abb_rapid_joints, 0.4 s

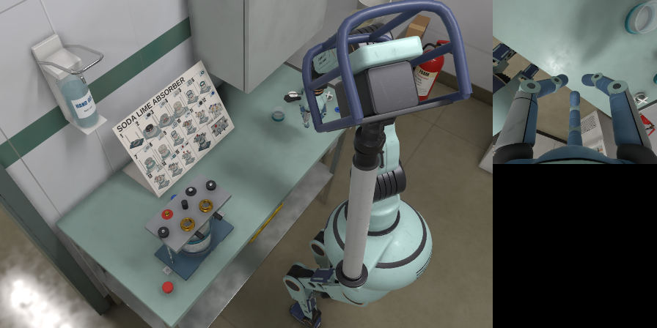R joints 33 13 123 9 37 38, 311 -208 119, 0 1 -100, 21 -98 -1, 25, tips 0 -21 147, 18 11 147, -18 10 147. Torso joints 247. Base. Camera -167 767 1283, 37 -47 -80, -78 -62 0
MoveAbsJ [32.8,13.1,123.0,9.0,36.9,38.4], vmax, fine, tool0;
g_MoveTo 25.5;
Set_thumb [0.0,-20.7,146.6];
Set_index [18.2,10.6,146.7];
Set_middle [-17.6,10.3,146.6];
Set_torso [247.4];
Set_base [0.0,0.0,0.0];

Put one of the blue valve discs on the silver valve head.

MoveAbsJ [43.6,23.2,113.8,10.6,36.7,28.3], vmax, fine, tool0;
g_MoveTo 25.3;
Set_thumb [0.0,-20.8,146.6];
Set_index [18.0,10.7,146.1];
Set_middle [-17.7,9.9,146.3];
Set_base [0.0,-0.1,0.0];
